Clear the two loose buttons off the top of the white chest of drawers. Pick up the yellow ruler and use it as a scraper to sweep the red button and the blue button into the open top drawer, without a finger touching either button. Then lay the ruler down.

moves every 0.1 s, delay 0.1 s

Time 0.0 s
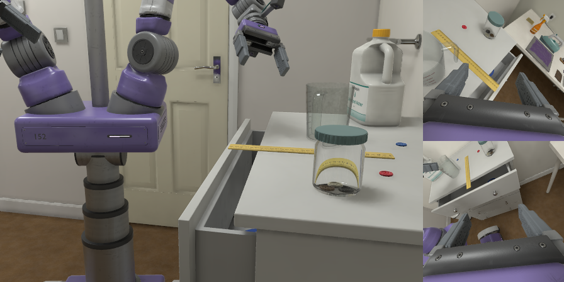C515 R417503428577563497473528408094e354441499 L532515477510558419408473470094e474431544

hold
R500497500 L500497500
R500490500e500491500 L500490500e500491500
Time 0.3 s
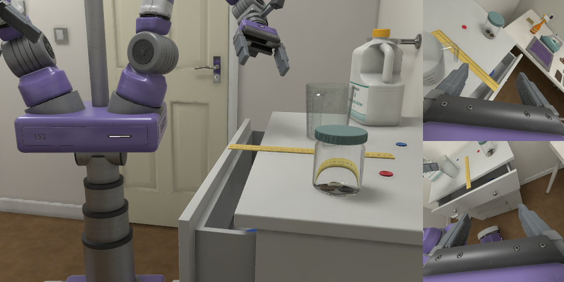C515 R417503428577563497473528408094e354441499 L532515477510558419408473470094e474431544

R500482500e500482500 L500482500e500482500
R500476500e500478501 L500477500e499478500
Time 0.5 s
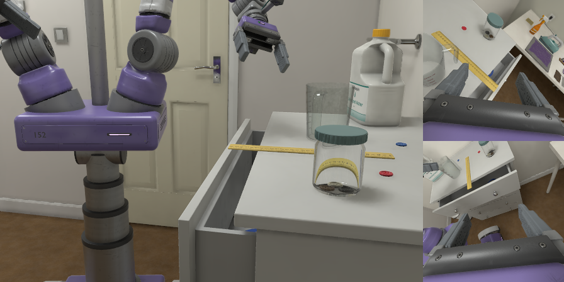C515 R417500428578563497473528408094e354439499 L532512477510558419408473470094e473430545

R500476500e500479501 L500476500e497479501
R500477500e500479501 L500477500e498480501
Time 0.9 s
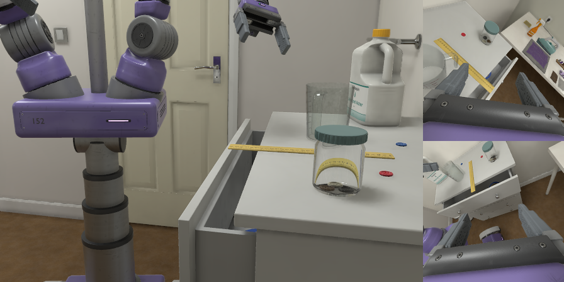C515 R417489428577563497473528408094e354430499 L532502477510558419408473470094e472421545

L500497500
hold
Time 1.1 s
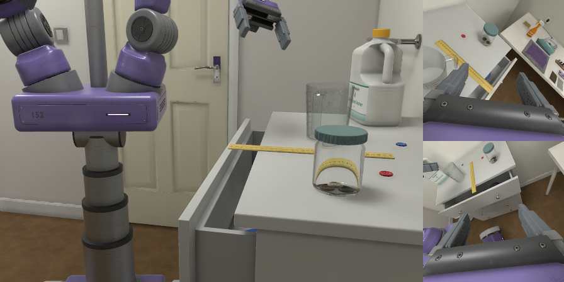C515 R417488428577563497473528408094e354426499 L532500477510558419408473470094e473417545

hold
hold
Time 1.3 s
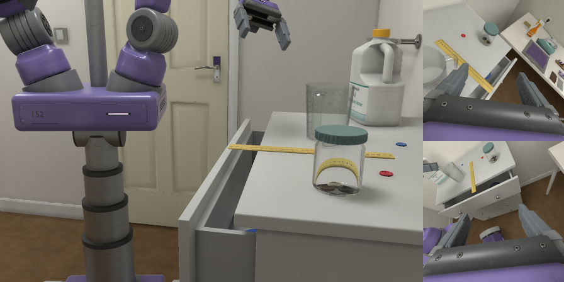C515 R417488428577563497473528408094e354426498 L532500477510558419408473470094e474416544

hold
L501502495503496500500
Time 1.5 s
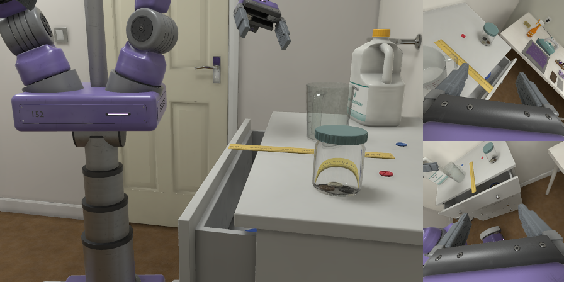C515 R417488428577563497473528408094e354426498 L532500477510558419408473470094e474416544

L501506488507491500500
L499514481512485500500
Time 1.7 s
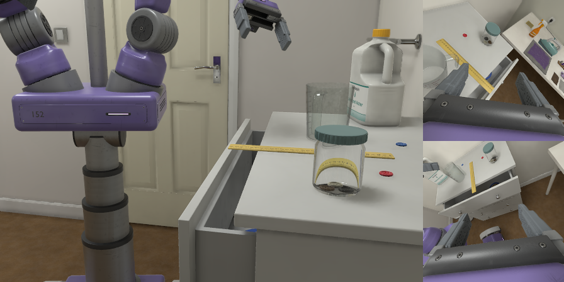C515 R417488428577563497473528408094e354426499 L532501475513560421410474465094e473416545

L498518478514482500500
L499512485509488499500e503500500
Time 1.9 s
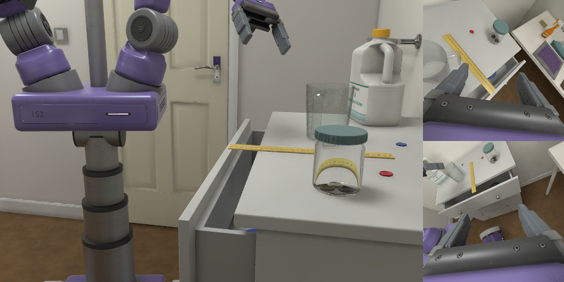C515 R417488428577563497473528408094e354426499 L532505471522568430415478452094e472416544

Le506502507
Le507502511
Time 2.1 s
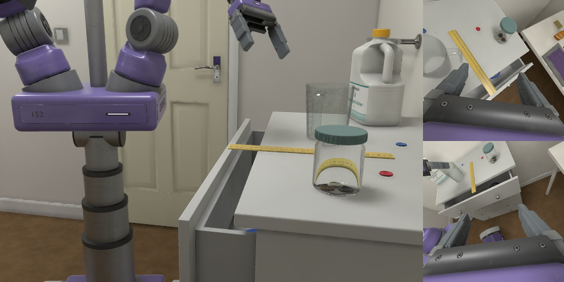C515 R417488428577563497473528408094e354426499 L532506468527571435418482445094e472416544

L500500501500500500500e507502511
Le507503510
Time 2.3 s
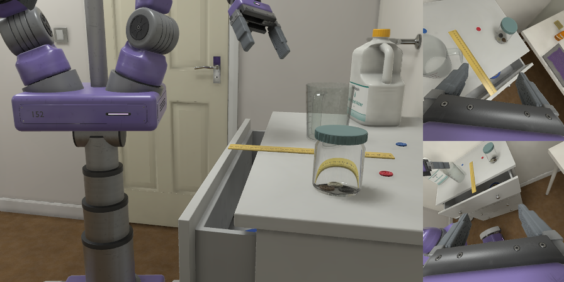C515 R417488428577563497473528408094e354426499 L532506468527571435418482445094e474417546

Le507503510
Le506503509
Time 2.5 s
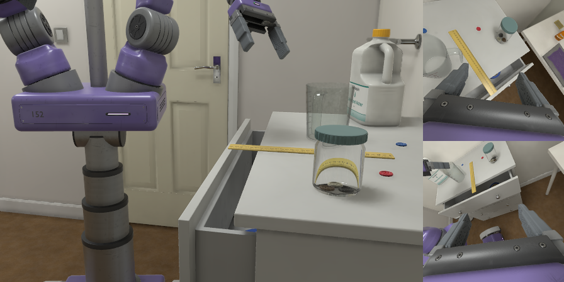C515 R417488428577563497473528408094e354426499 L532507468527571435418482445094e475417548

L500500500500499500468e506502508
L499510492504492499500
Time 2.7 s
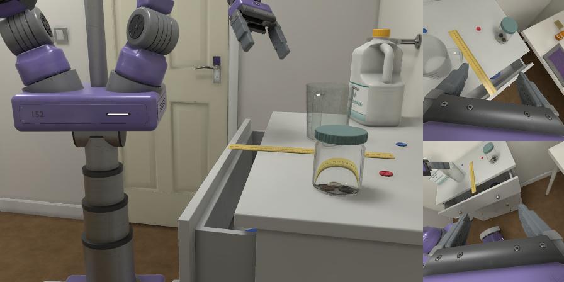C515 R417488428577563497473528408094e354426499 L532507468528571435418482445094e477418550

L498524480508483496500
L494537475510477494500e529504454
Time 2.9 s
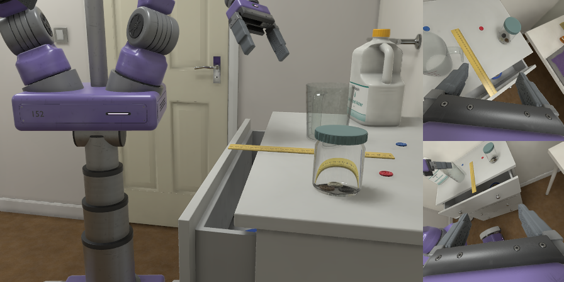C515 R417488429577563497473528408094e354426498 L532510466534573441423485438094e478418549

L490543477508475492500
L488547484505474490500
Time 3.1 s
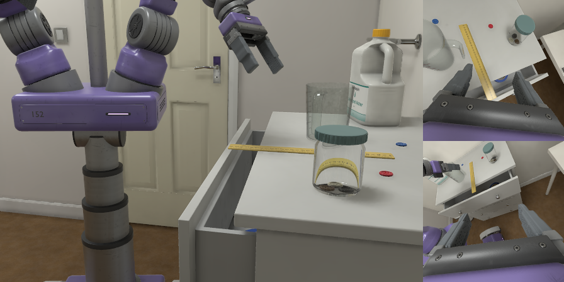C515 R417488428577563497473528408094e354426499 L530518460547575454435494424073e485419540

L484548491502477488500
L483549499499479488500
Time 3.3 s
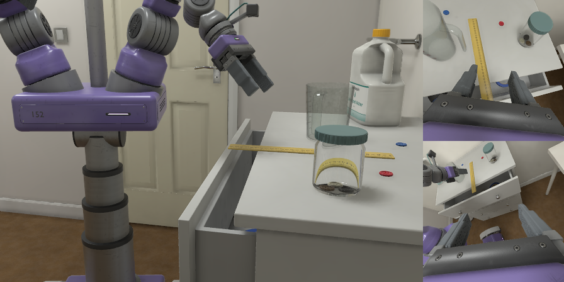C515 R417488428577563497473528408094e354426499 L527529457560572466450501413062e494423524

L482547507496481489500
L482543514495484490500
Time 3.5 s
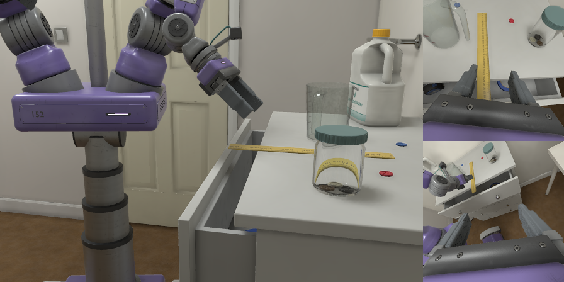C515 R417488428577563497473528408094e354426499 L523540457571566475464503407062e500432506

L488534516495489492500e508547450
L495524512496493495500e516541474
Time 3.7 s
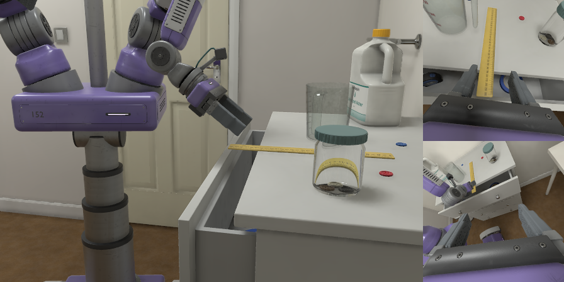C515 R417488428577563497473528408094e354426499 L519549461577560480474502403062e503443491

L500513507498496498500e515525491
Le507509499
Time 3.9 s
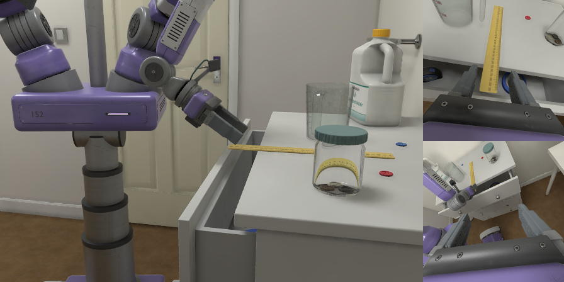C515 R417488428577563497473528408094e354426499 L518553463580557482478500402062e506452484

hold
hold
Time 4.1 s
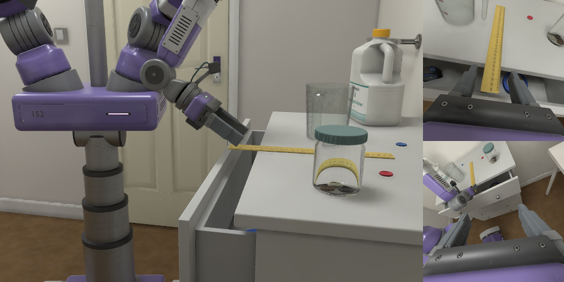C515 R417488428577563497473528408094e354426499 L519553463580557482479500402062e507454484

L507504499
L513509498500500500487
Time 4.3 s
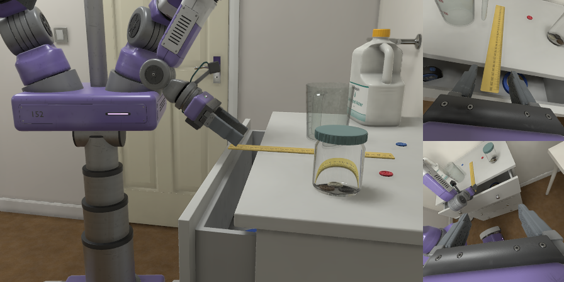C515 R417488428578563497473528408094e354426498 L519553463580557482479500402062e507454484

L514511498
L510511498
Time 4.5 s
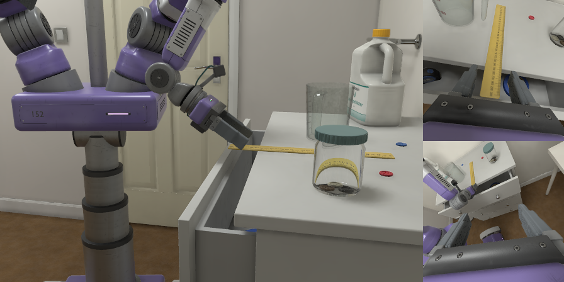C515 R417488428577563497473528408094e354426498 L522556463580557482479500402062e509456484

L505507499
L502502500
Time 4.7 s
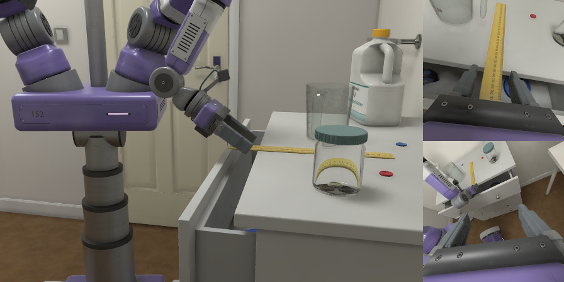C515 R417488428577563497473528408094e354426498 L524558462580557483479500402056e510457484

hold
L500500501500500500460
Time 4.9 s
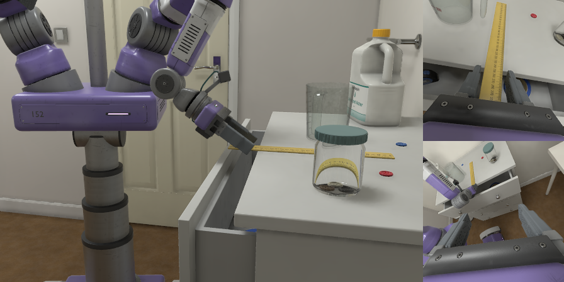C515 R417488428577563497473528408094e354426498 L524558462580557482479500402049e510458484

L500500500500500500460
L500500500500500500463
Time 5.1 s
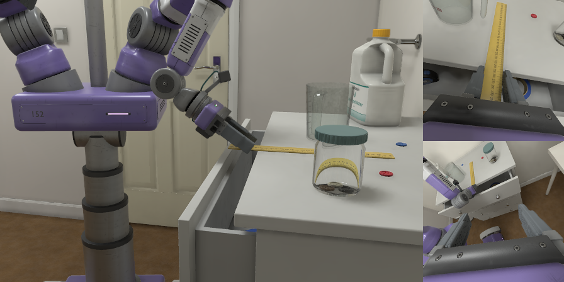C515 R417488428577563497473528408094e354426498 L524558462580557482479500402037e510458484

hold
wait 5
L501492496501500501500
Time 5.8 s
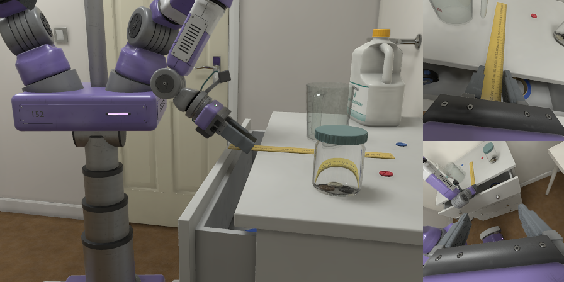C515 R417488428577563497473528408094e354426498 L524558462580557482479500402036e510458484

L504482492502499501500
L511472488503496503500
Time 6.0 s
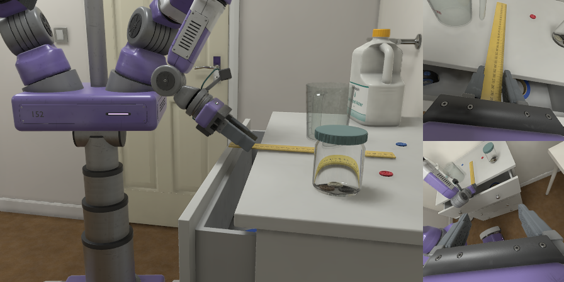C515 R417488428577563497473528408094e354426498 L525556461580558483479501402036e510456485

L519464484503493505500
L528459482503488509500
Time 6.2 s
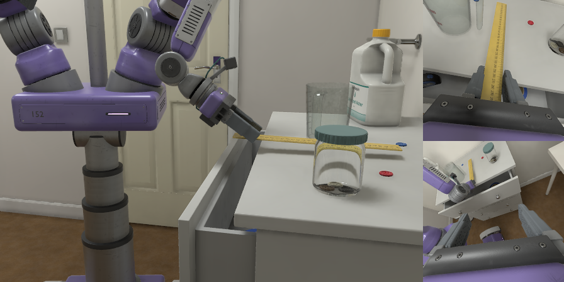C515 R417488428578563497473528408094e354426498 L528549458579561488483503402036e509450489

L534457483502484513500
L537456486499481516500
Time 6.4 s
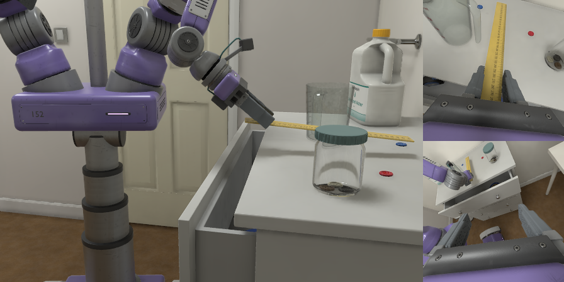C515 R417488428578563497473528408094e354426498 L534540454574567497493504400036e507442496

L538457491496479517500
L536461494495480517500
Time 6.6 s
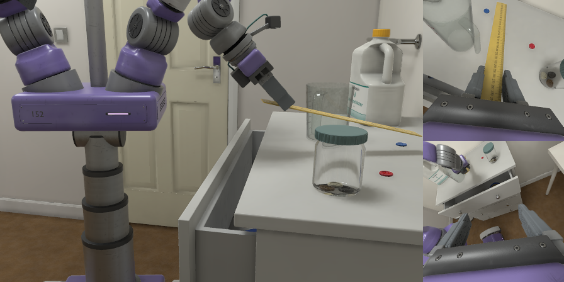C515 R417488428578563497473528408094e354426498 L543530452565576507508502400036e506437503

L533467496495482517500
L526476498495486514500
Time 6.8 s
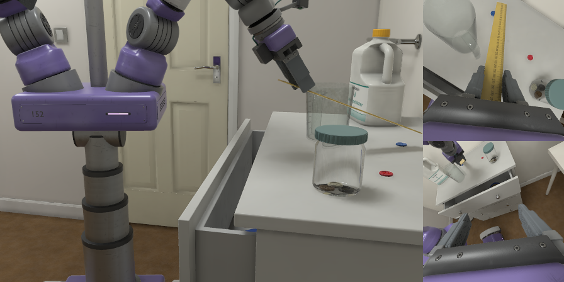C515 R417488428578563497473528408094e354426498 L550522450553584512522500403036e506435507

L517485499496491510500
L508493500498496505500
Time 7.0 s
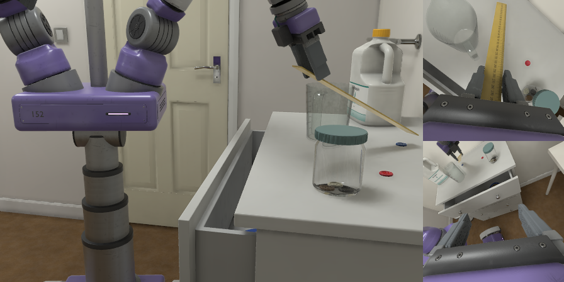C515 R417488428577563497473528408094e354426498 L555517450543589513531499405036e508436508

L502497500
hold
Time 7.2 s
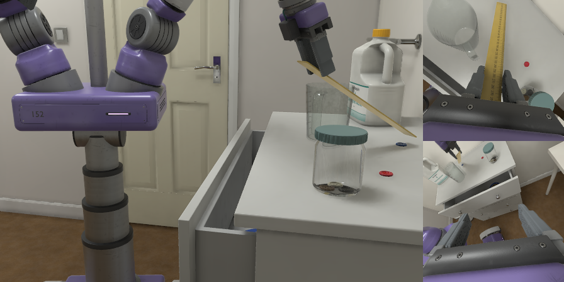C515 R417488428577563497473528408094e354426499 L557516450540591513533499406036e509437508

L500500500
hold
hold
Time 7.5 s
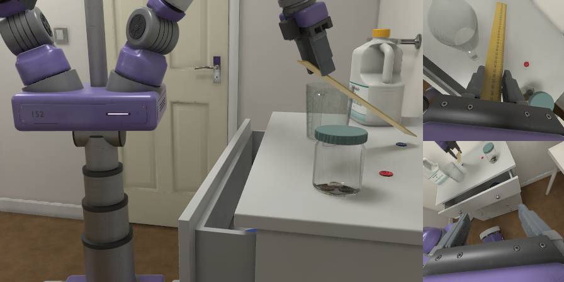C515 R417488428577563497473528408094e354426498 L557516450540591513533499406036e509437508

L501506500501499500500
L501512500
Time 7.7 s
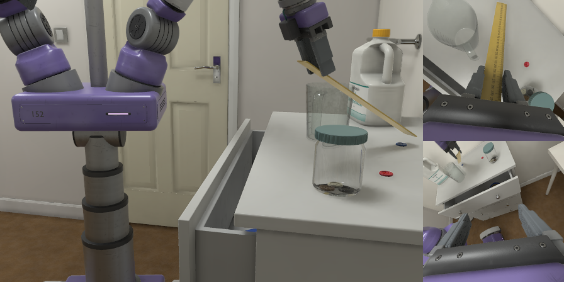C515 R417488428577563497473528408094e354426498 L557516450540591514534499406036e509437508

L501515499
L500513499
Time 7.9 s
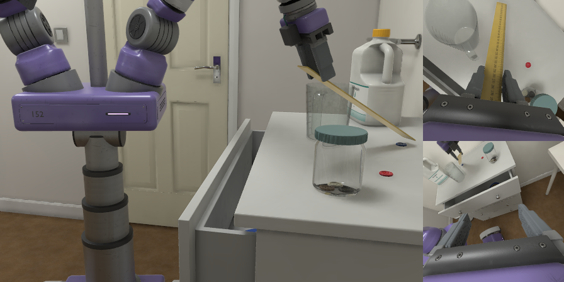C515 R417488428577563497473528408094e354426498 L557519450540590515534500406036e510438507

L494507498
L486501496500500501500
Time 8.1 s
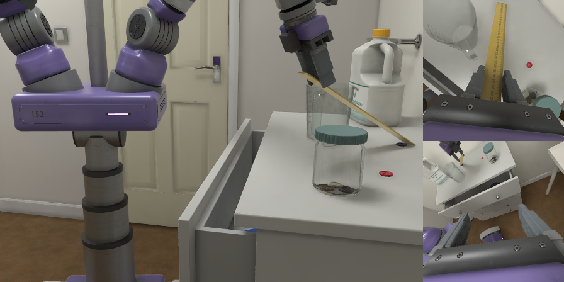C515 R417488428577563497473528408094e354426498 L557522450541590515534500406036e510439506

L478496492499500504500e499499501
L473493490498500506500
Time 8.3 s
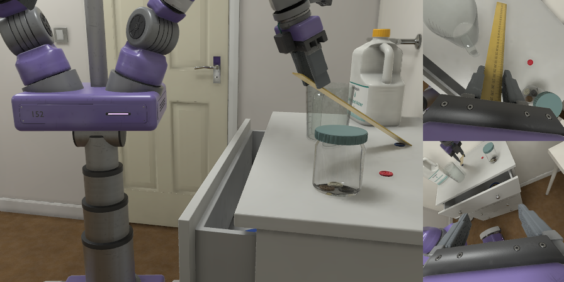C515 R417488428577563497473528408094e354426499 L553522449540590515534500406036e510438506

L469491489498500506500
L466490488498501506500
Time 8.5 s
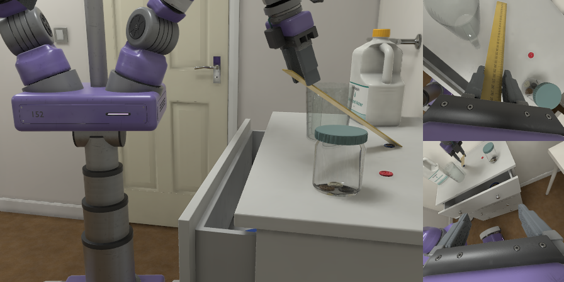C515 R417488428577563497473528408094e354426499 L547520446537592513534500406037e509438506

L464490487498500506500
L464490487498500506500
